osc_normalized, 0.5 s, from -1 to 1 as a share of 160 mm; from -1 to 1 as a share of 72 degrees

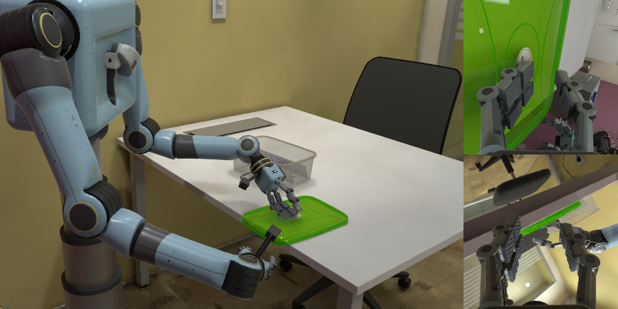R 464 -92 9, 7 92 -38, -89 23 40, 45. L 545 117 30, 62 -52 -58, 43 -39 81, 35. Camera 529 -1101 647, -12 93 -35, 99 14 2

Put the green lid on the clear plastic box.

[0.000, 0.001, 0.000, 0.000, 0.000, 0.000, 0.13, -0.074, -0.068, -0.001, 0.000, 0.000, 0.000, 0.33]
